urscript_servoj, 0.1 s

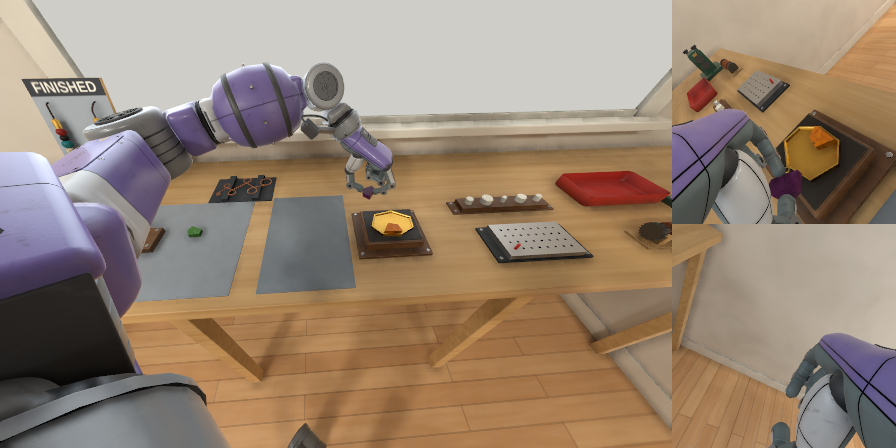R joints 152 78 -113 97 -118 88 -107, 505 -506 167, 0 0 -100, 56 -83 0, 16, tips 17 25 107, 17 69 108, 6 43 74, -10 40 66. L joints 100 66 -64 98 105 -69 -36, 514 254 83, 0 0 -100, -45 89 0, 11, tips 17 -28 107, 19 -64 108, 6 -45 63, -10 -43 56. Torso joints 393. Base. Head 40 46. Camera 161 52 392, 54 45 -71, 64 -77 0
servoj([2.6598, 1.3581, -1.9704, 1.7012, -2.0572, 1.5370, -1.8690]) # right
rq_move(212) # right
set_thumb([0.017, 0.025, 0.107]) # right
set_index([0.017, 0.069, 0.108]) # right
set_middle([0.006, 0.043, 0.074]) # right
set_ring([-0.010, 0.040, 0.066]) # right
servoj([1.7439, 1.1558, -1.1149, 1.7063, 1.8276, -1.2037, -0.6363]) # left
rq_move(225) # left
set_thumb([0.017, -0.028, 0.107]) # left
set_index([0.019, -0.064, 0.108]) # left
set_middle([0.006, -0.045, 0.063]) # left
set_ring([-0.010, -0.043, 0.056]) # left
set_torso([0.393])
set_base([0.000, 0.000, 0.0000])
set_head([0.6969, 0.7947])

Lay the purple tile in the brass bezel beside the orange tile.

servoj([2.6603, 1.3589, -1.9700, 1.7012, -2.0565, 1.5368, -1.8697]) # right
rq_move(211) # right
set_thumb([0.016, 0.025, 0.107]) # right
servoj([1.7697, 0.9449, -1.1315, 1.5894, 1.8863, -1.3345, -0.8850]) # left
rq_move(255) # left
set_thumb([0.017, -0.033, 0.105]) # left
set_index([0.019, -0.056, 0.105]) # left
set_middle([0.006, -0.045, 0.062]) # left
set_ring([-0.010, -0.042, 0.056]) # left
